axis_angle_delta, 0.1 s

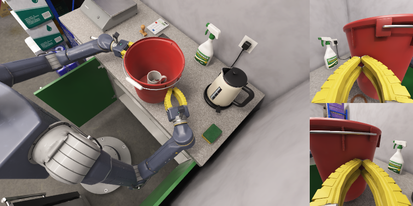R 495 -350 1096, 74 66 11, 67 -74 -5, 0. L 601 -114 1096, 7 -99 10, -100 -7 6, 0. Camera 99 -452 1773, 39 18 -90, 49 -87 4

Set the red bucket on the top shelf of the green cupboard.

right position: -1.8 2.3 0.2; rotation: 0.02 -0.03 1.00 5.5; gripper: 0.0
left position: -3.3 1.6 0.2; rotation: -0.36 -0.17 -0.92 1.3; gripper: 0.0
